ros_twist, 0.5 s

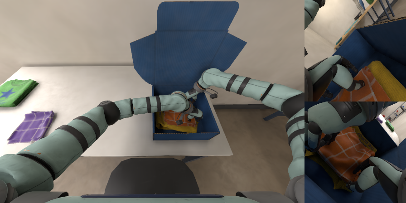R 493 -232 41, 0 -26 -97, 0 97 -26, 16, tips 13 20 104, 13 59 105, 5 37 62. L 376 -233 41, 0 -14 -99, 0 99 -14, 16, tips 13 -19 104, 13 -59 106, 5 -36 62. Base. Head 0 48. Camera 133 -2 565, 58 0 -82, 0 -100 0

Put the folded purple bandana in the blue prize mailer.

right_twist: {linear: {x: -0.002, y: -0.002, z: -0.002}, angular: {x: 0.00, y: 0.00, z: 0.00}}
right_gripper: {position: 0.016}
right_thumb: {thumb_x: 0.000, thumb_y: 0.000, thumb_z: 0.000}
right_index: {index_x: 0.000, index_y: 0.000, index_z: 0.000}
right_middle: {middle_x: 0.000, middle_y: 0.000, middle_z: 0.000}
left_twist: {linear: {x: -0.001, y: -0.001, z: -0.001}, angular: {x: 0.00, y: 0.00, z: 0.00}}
left_gripper: {position: 0.016}
left_thumb: {thumb_x: 0.000, thumb_y: 0.000, thumb_z: 0.000}
left_index: {index_x: 0.000, index_y: 0.000, index_z: 0.000}
left_middle: {middle_x: 0.000, middle_y: 0.000, middle_z: 0.000}
cmd_vel: {linear: {x: 0.000, y: 0.000}, angular: {z: 0.000}}
head: {pan: 0.00, tilt: 0.00}
